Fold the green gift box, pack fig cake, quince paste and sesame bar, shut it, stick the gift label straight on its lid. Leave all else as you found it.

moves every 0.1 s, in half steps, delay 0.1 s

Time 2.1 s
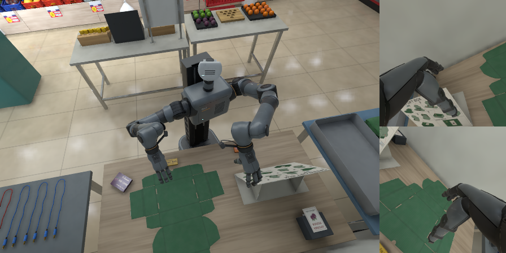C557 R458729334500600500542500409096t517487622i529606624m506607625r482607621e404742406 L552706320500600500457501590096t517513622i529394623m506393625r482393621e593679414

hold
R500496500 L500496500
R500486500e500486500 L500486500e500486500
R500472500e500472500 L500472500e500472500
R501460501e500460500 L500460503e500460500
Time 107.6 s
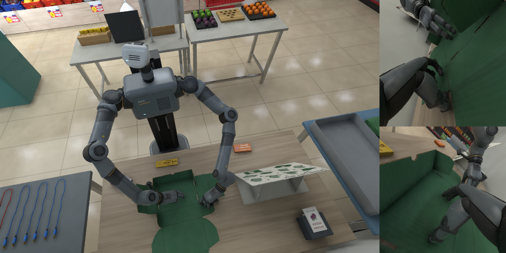C557 R462797314503600499597497523096t517486621i529607623m506607624r487540567e381697343 L518799304500590457590519539027t517484608i527424609m506456575r487459566e549723411

Rt501507502 L493510490
Rm500500502
L493510493t500498499
hold
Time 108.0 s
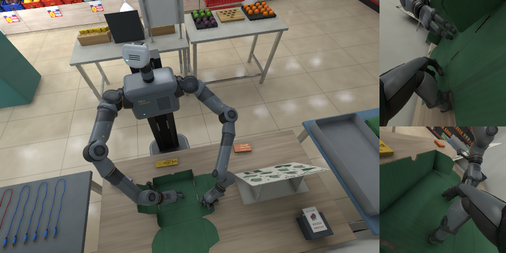C557 R462797314504600499597496523096t517486621i529607623m506607625r487540567e381697343 L517799304501590457590518540028t518484608i527424609m506456575r487459566e549723410

Rt501507502
L494508492t501497499
hold
L494506492
Rt501506501 L494502492
Rm500501501 L496498493
L494494492
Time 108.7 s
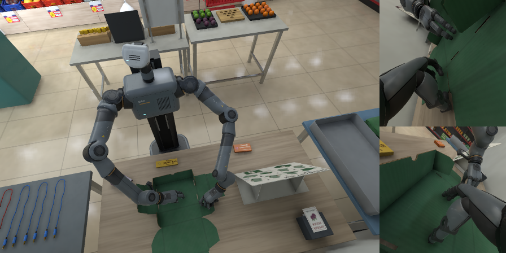C557 R462797314504600499597497523096t517486621i529607623m506607625r487540567e381697343 L517799304500591457590518540028t517484608i527424609m506456575r487459566e549723410

Rt501507502m500501501 L493492493
L493490493
R501540501 L493488493t500496499
L491486492e507482498
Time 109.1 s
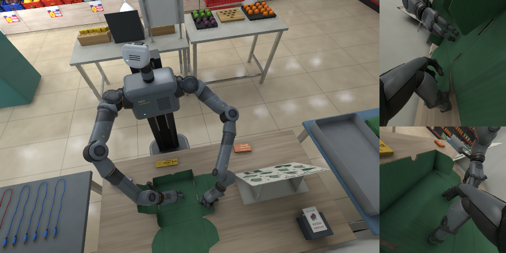C557 R463797314504600499597497523096t517485621i529607623m506607624r487540567e381697343 L517796304500590457590518540028t517484608i527424609m506456575r487459566e550721411

Rt500507502 L490484490
Rt500507501 L488484489t501496499
L486484489
L484484488
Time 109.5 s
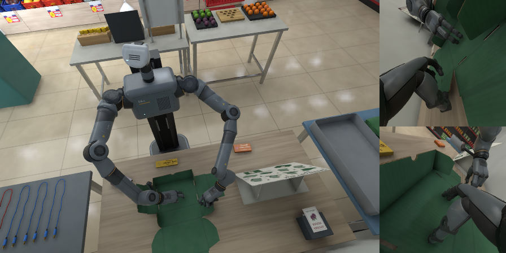C557 R462797314503600499597497523096t517486621i529607623m506607624r487540567e381697343 L516792303500590457590518540027t517484608i527424609m506456575r487459566e551718411

Rt500507502m500501502 L483486486
L481488485
L483492486
hold
